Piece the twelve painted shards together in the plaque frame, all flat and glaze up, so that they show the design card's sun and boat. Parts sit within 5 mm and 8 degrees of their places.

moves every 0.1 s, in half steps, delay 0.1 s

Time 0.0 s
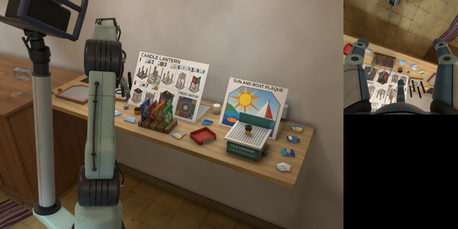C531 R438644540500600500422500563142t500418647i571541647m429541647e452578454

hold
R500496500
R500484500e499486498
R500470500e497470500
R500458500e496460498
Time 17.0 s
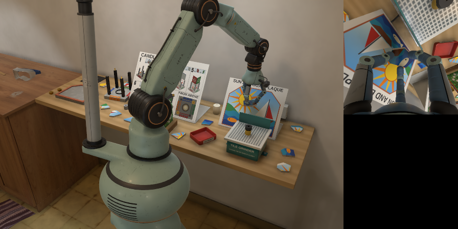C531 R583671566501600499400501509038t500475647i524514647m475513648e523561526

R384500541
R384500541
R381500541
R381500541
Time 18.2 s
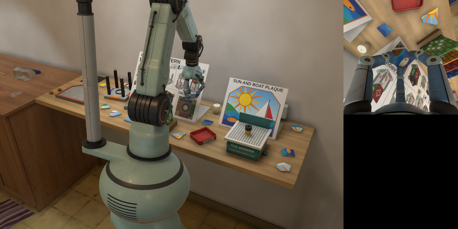C531 R520674589500600500400500509038t500475647i524514647m475513648e495552529

Rt500505498i491495497
hold
hold
B500501500
B501505500
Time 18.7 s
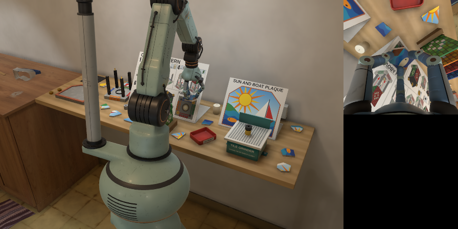C531 R520676589500600500400500509038t500474647i524513647m476513647e496553530

B501511500
B502516500
B503521500
B503526500
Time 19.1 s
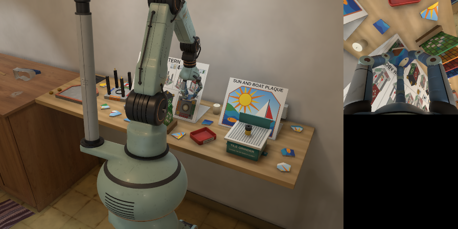C531 R516676591500600500400500509038t500474647i524513647m476513647e492553532

R500500500 B504530500
B504532500
B504534500
B504535500
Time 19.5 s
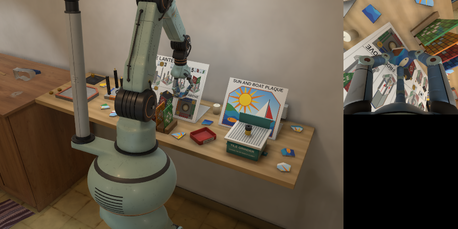C531 R506676598500600500400500509038t500474647i524513647m476513647e481553539

B505536500
B505536500
B504534500
B503531500
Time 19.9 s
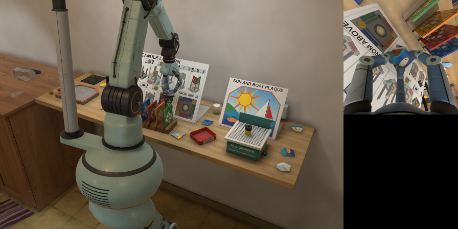C531 R492676606500600500400500509038t500474647i524513647m476513647e468553547

B503529500
B503525500
B503520500
B502515500
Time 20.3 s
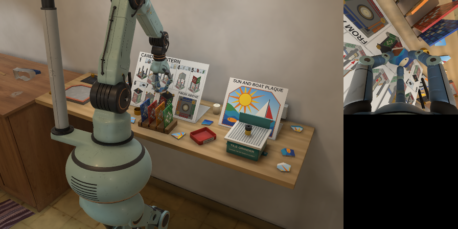C531 R481676613500600500400500509038t500474647i524513647m476513647e457553553

B501510500
hold
hold
hold
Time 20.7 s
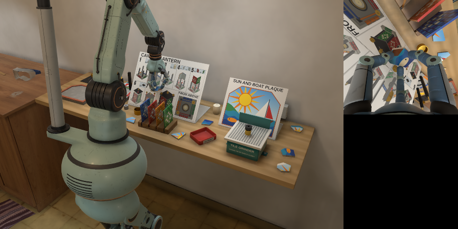C531 R477676615500600500400500509038t500474647i524513647m476513647e453553556

hold
hold
R479500507
R459500513
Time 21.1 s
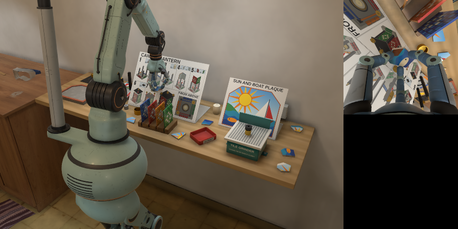C531 R477676615500600500400500509038t500474647i524513647m476513647e453553556

R434500523500494500500
R412500531500488500500
R396500537500478500500
R387500539500468500500
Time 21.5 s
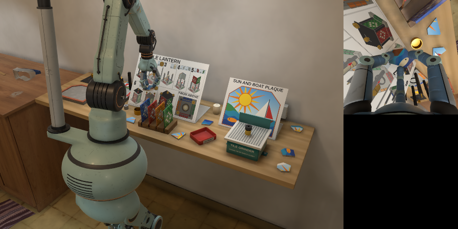C531 R464676620500600500400500505038t500474647i524513647m476513647e449553558

R386500537498462501500t500507498i489495496m511495496
R384500538500460503500t500508497i488494495m512494495
R384502541501458502500
R385504540501458502500
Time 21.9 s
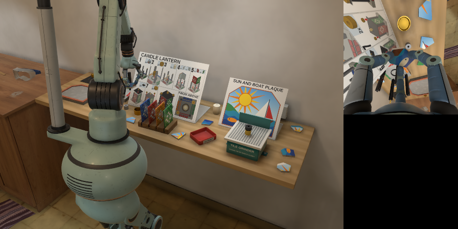C531 R439676629501600500402501478038t500474647i524513647m475513647e440555563

R385506540500460503500
R381508541500458503500
R384508541501460502500
R387510539501460502500
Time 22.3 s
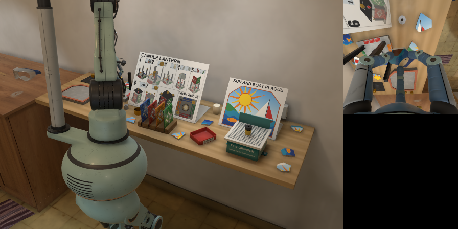C531 R413677638500600500414500449038t500474647i524513647m475513647e430561571

R387514539501458502500
R385520540501458502500
R385526540501460502500
R390530539501462502500
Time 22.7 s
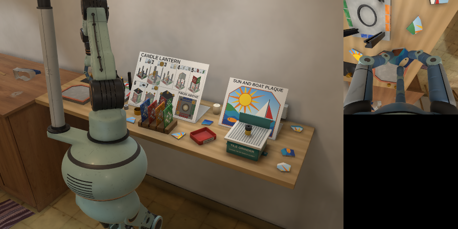C531 R388681647501600500434500425038t500474647i524513647m475513647e417571580

R397540535501466502500
R407548532501472502500
R431552526501482502500
R453554518501492502500
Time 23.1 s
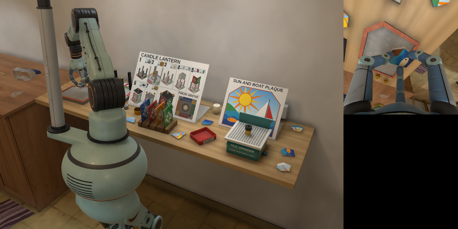C531 R366689655501600500455500411037t500475646i524513647m475512647e404586588

R476546512501498502500
R491534505
R498518501t500507498i489494496m511496496
Rt500505498i491495496m510497496
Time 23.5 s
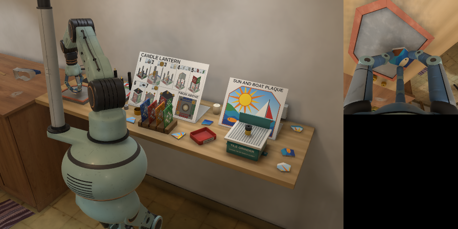C531 R359699658501600500459500409037t500475646i524513647m475512647e399596591

hold
hold
hold
R499502498500498500500
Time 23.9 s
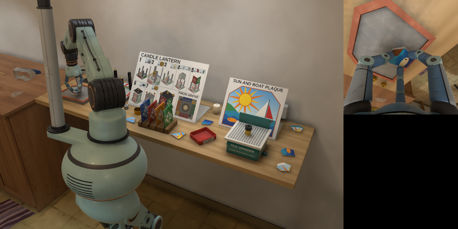C531 R359699658500600500458500409038t500474646i525513647m475512647e399596591

R496502495500496500500
R496502493500496500500
R498504494500496500500
R499514496
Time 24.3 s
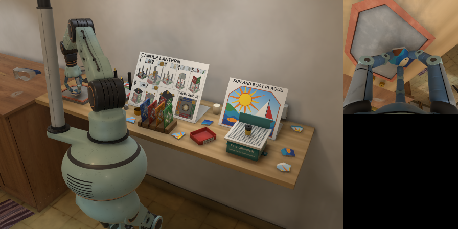C531 R358700657500600500461500408038t500474646i525513647m475512647e398596591

R499524498
R501520502
R501510502
R501506502
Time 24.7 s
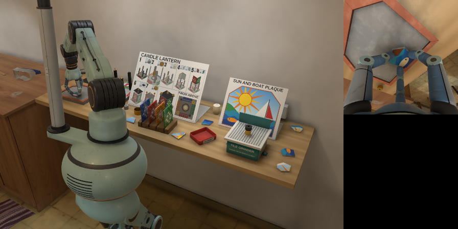C531 R358704657500600500461500408038t500474646i525513647m476512647e398598592

R500508500
R499506498
R497504497
R499502496
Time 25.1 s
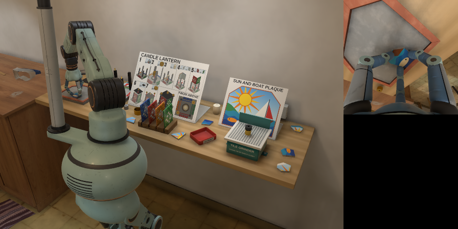C531 R358705657500600500461500408038t500474646i525513647m476512647e398598592

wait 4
Rt500504498i492497497m508497497
Rt500498500i498500499m502501499
Rt500491500i505504499m495505499
Rt500489501i507505500m493506500
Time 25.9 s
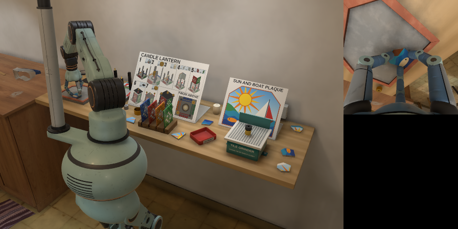C531 R358705656500600500461500408038t500474646i525513647m475512647e398598592

Ri507505500m492505500
Rt500496500m496503500
hold
hold
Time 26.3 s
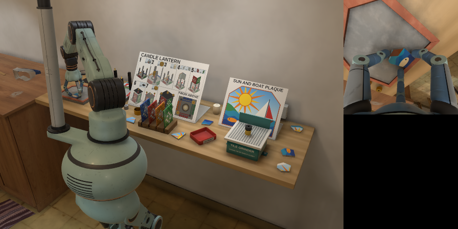C531 R358705656500600500461500408057t500463647i532518647m468518646e398598592

R498498501
hold
R500488500
R502472499
R502444499500504500500
